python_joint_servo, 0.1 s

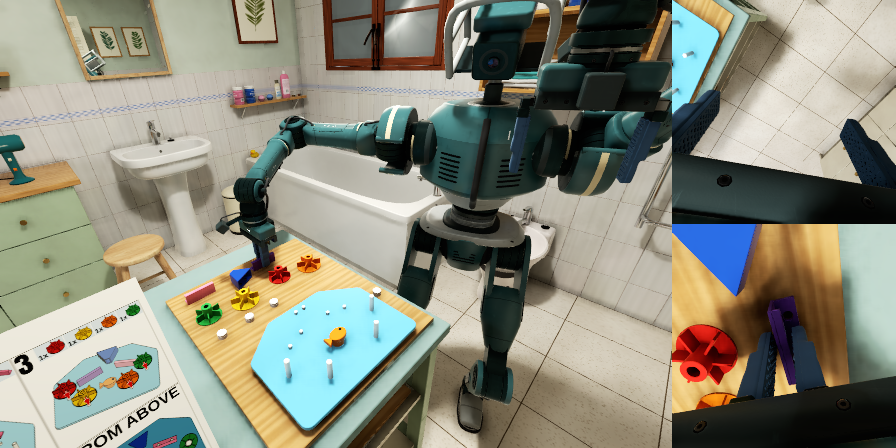R joints 71 95 -85 106 -92 76 32, 333 -501 31, 0 1 -100, -36 -93 -1, 16. L joints 144 26 -112 88 -43 97 -124, 402 108 383, 0 0 -100, 0 100 0, 110. Torso joints 335. Base. Camera 885 11 527, -78 -40 -48, -43 90 -5
right.servo_j([1.234, 1.657, -1.486, 1.848, -1.607, 1.318, 0.562])
right.gripper.move(0.016)
left.servo_j([2.510, 0.447, -1.951, 1.537, -0.753, 1.699, -2.162])
left.gripper.move(0.110)
torso.move(0.335)
base.move(0.000, 0.000, 0.000)

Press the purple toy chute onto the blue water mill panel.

right.servo_j([1.230, 1.656, -1.490, 1.846, -1.609, 1.310, 0.561])
right.gripper.move(0.000)
left.servo_j([2.509, 0.446, -1.951, 1.536, -0.753, 1.700, -2.162])
